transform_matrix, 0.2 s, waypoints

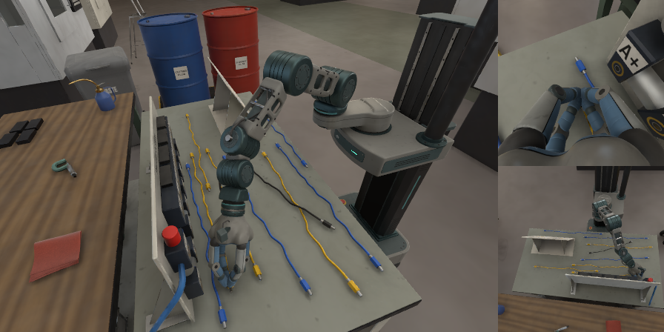R 697 360 33, 29 58 -76, 42 -79 -45, 0, tips 0 -9 158, 9 0 158, 0 9 158, -8 0 157. Base. Camera 692 653 632, -18 -74 -65, -96 28 -6
matrix: 0.863 0.417 0.287 0.697 0.190 -0.793 0.579 0.360 0.469 -0.445 -0.763 0.033; gripper: 0.000; thumb: 0.000 -0.009 0.158; index: 0.009 0.000 0.158; middle: 0.000 0.009 0.158; ring: -0.008 0.000 0.157
base: 0.000 0.000 0.000

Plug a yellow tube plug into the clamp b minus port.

matrix: 0.874 0.400 0.277 0.689 0.188 -0.803 0.565 0.360 0.449 -0.442 -0.777 0.024; thumb: 0.000 0.019 0.139; index: -0.031 0.000 0.126; middle: 0.000 -0.028 0.128; ring: 0.029 0.000 0.127
